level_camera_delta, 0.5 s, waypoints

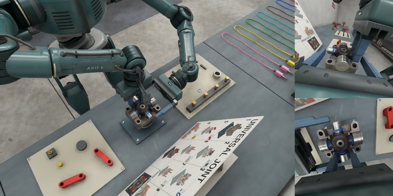R -36 597 385, 0 100 1, -77 1 -63, 34. L 5 600 373, -78 14 -60, -61 0 79, 110. Base. Camera 716, 1 83 55, 100 -1 0

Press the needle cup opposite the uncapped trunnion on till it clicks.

R501499498500500500494 L485503487
